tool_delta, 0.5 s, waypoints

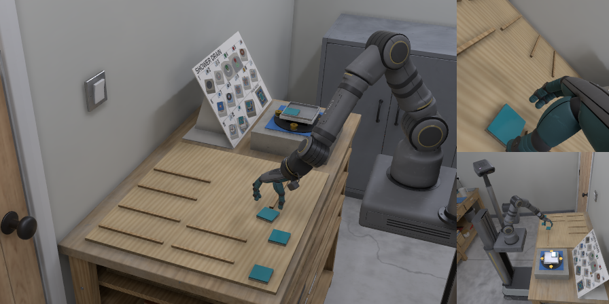R 126 888 1265, -1 100 2, -83 -2 56, 59, tips 13 3 105, 18 75 105, 4 75 105. Base. Camera 947, 1 50 86, 100 -2 0

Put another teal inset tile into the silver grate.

R503497535500501498501t500500500i500500500 B500500500
